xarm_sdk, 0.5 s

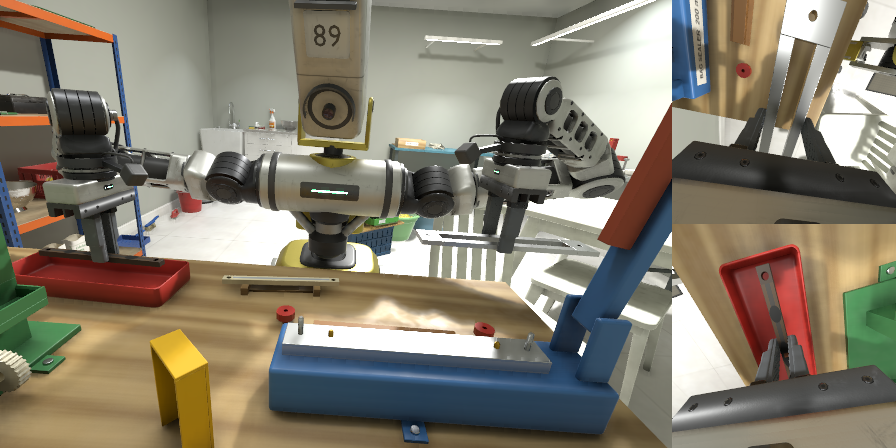R 283 -345 68, 0 1 -100, 100 -5 0, 13. L 249 281 126, 0 0 -100, -100 -1 0, 49. Base. Camera 742 23 295, -95 -1 -32, -3 100 7
right.set_servo_cartesian([282.9, -345.2, 68.0, -179.8, -0.4, 87.3])
right.set_gripper_position(102)
left.set_servo_cartesian([248.9, 280.5, 126.0, 180.0, -0.2, -89.6])
left.set_gripper_position(382)
base.move(0.0, 0.0, 0.0)

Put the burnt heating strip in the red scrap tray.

right.set_servo_cartesian([282.8, -345.2, 18.9, -179.9, -0.3, 87.5])
right.set_gripper_position(74)
left.set_servo_cartesian([248.8, 280.6, 126.8, 180.0, -0.1, -89.5])
left.set_gripper_position(304)
base.move(-0.1, 0.0, 0.0)
